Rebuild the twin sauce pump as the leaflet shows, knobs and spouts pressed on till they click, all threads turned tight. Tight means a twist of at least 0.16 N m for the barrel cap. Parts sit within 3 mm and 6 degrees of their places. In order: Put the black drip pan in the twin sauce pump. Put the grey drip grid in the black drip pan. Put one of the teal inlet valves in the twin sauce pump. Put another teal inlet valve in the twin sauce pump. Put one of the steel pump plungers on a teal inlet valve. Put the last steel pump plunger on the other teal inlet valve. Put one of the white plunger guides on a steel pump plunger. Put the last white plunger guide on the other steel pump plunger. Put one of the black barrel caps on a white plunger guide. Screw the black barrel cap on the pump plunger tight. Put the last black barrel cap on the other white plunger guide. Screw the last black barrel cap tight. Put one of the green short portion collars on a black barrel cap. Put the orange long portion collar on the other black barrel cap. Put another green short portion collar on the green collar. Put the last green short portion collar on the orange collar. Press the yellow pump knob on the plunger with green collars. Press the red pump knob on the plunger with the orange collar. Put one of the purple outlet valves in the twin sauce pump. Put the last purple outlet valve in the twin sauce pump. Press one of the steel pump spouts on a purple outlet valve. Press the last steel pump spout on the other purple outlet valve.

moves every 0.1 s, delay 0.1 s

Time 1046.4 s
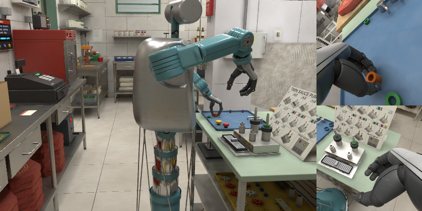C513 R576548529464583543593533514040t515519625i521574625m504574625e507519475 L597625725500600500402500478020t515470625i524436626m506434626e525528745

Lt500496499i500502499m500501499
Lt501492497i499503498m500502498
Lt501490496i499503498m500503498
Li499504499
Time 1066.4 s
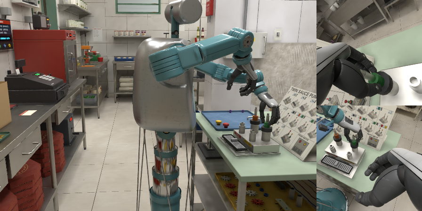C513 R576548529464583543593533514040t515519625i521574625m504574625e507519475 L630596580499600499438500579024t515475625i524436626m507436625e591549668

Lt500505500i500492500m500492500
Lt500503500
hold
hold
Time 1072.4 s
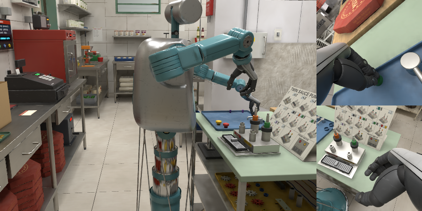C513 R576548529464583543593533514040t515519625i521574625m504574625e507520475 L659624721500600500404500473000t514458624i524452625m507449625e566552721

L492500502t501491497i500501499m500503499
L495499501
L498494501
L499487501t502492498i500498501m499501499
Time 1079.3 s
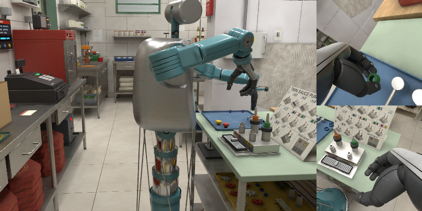C513 R576548529464583543593533514040t515519625i521574625m504574625e507519475 L652607701501600500461501408018t515470625i524438625m506437625e577551710

L486476451499516501500
L486478450500516501500
L486479448500516501500e506495494
L486479448500517501500e508495492
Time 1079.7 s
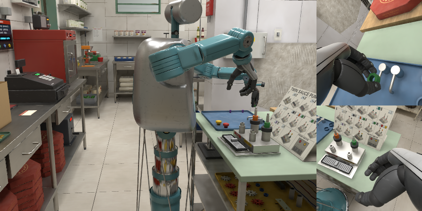C513 R576548529464583543593533514040t515519625i521574625m504574625e507519475 L646597680500600500441500419018t515470625i524438625m506437625e577550710

L486480449499517500500e509496490
L485481449499517500500
L485481449500516501500
L485482448500516501500
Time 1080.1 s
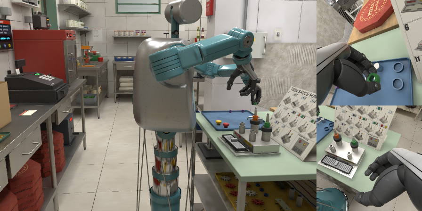C513 R576548529464583543593533514040t515519625i521574625m504574625e507519475 L640589659500600500423500437018t515470625i524438625m506437625e581549704

L485482448500517501500
L485483449500517500500e514494476
L485484449499517500500e514492474
L485484449499517501500
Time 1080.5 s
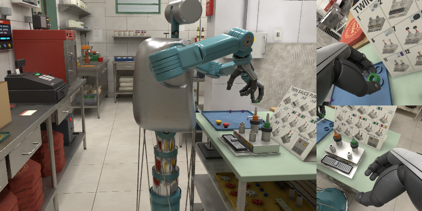C513 R576548529464583543593533514040t515519625i521574625m504574625e507520475 L633582636500600500409500458018t515470625i524438625m506437625e587547694

L485485449500516500500e512491470
L485488450500516500500e513484471
L488493457500514500500e510485476
L490498466499511500500e507485481
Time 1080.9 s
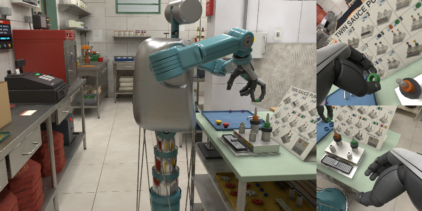C513 R576548529464583543593533514040t515519625i521574625m504574625e507520475 L627577616500600501402500480018t515470625i524438625m506437625e592542682

L494504478499507500500e504490489
L497509491e501498496
L499509498
hold
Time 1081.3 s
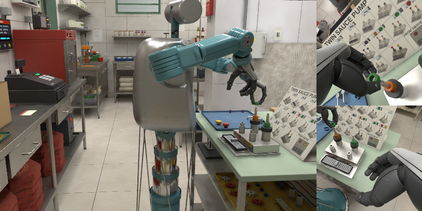C513 R576548529464583543593533514040t515519625i521574625m504574625e507519475 L625579610500600500401500486018t515470625i524438625m506437625e593540679

hold
hold
L500501500
L500502500500500501500
L500504500
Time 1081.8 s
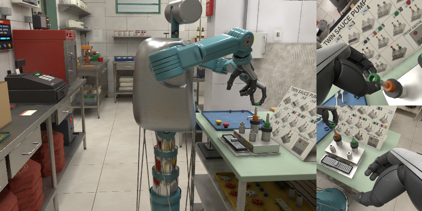C513 R576548529464583543593533514040t515519625i521574625m504574625e507519475 L625580610500600500401500486018t515470625i524438625m506437625e593540679

L500505499
L500505500
L500504500
L500505500
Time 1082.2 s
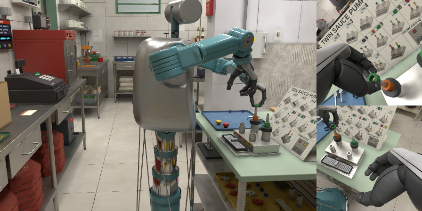C513 R576548529464583543593533514040t515519625i521574625m504574625e507519475 L625582610499600500401499486018t515470625i524438625m506437625e593541679

L500505500
L500505500
L500505500
L500505500
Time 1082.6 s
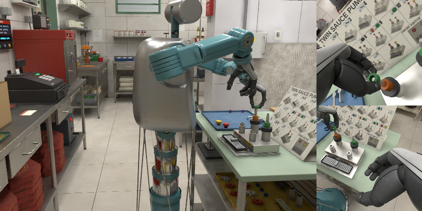C513 R576548529464583543593533514040t515519625i521574625m504574625e507519475 L625584610499600500401499486018t515470625i524438625m506437625e592542679

L500505500
L500504500
L500503500
hold
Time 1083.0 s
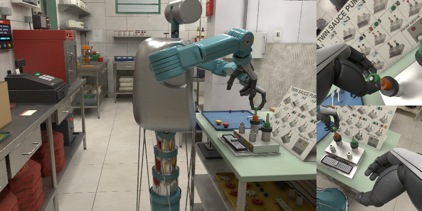C513 R576548529464583543593533514040t515519625i521574625m504574625e507519475 L625586610499600500401499486018t515470625i524438625m506437625e592543679

hold
L500505500
L500511500
L500514500
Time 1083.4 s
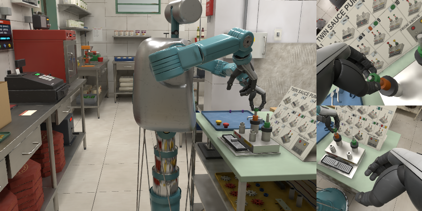C513 R576548529464583543593533514040t515519625i521574625m504574625e507519475 L625588610499600500401499486018t515470625i524438625m506437625e592545679

L500513500
L500510500
L500507500
hold
